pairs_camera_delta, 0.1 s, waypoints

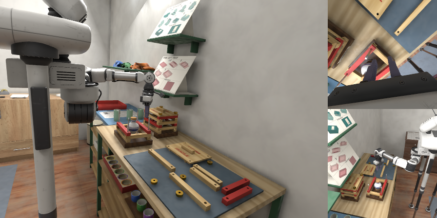R -103 35 1105, -9 97 22, -4 21 -98, 30. Base. Camera 490, 9 -97 -21

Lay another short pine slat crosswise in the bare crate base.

position x=+15 y=+3 z=-13 rotation rx=-0.3 ry=+2.4 rz=+0.2 | base forward=-1 left=+0 turn_left=+0.0
